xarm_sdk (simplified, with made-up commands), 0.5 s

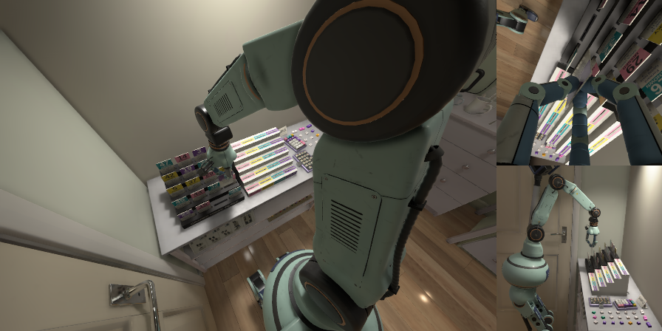R 390 77 1023, 0 0 -100, 100 0 0, 0, tips 0 -9 146, 7 5 144, -6 5 145. Base. Head -29 52. Camera 38 174 1525, 54 -30 -79, -48 -88 0
arm.set_servo_cartesian([390.3, 76.9, 1022.5, -180.0, -0.2, 90.1])
arm.set_gripper_position(2)
arm.move_thumb(0.0, -8.5, 145.8)
arm.move_index(6.6, 4.9, 144.4)
arm.move_middle(-6.2, 4.7, 144.6)
base.move(0.0, 0.0, 0.0)
head.move(-28.8, 51.8)

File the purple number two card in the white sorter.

arm.set_servo_cartesian([392.0, -44.6, 998.9, -179.6, 0.1, 90.1])
arm.move_thumb(0.0, -1.3, 142.3)
arm.move_index(1.6, -1.1, 141.4)
arm.move_middle(-0.1, -1.2, 140.6)
base.move(-0.1, -0.2, 0.0)
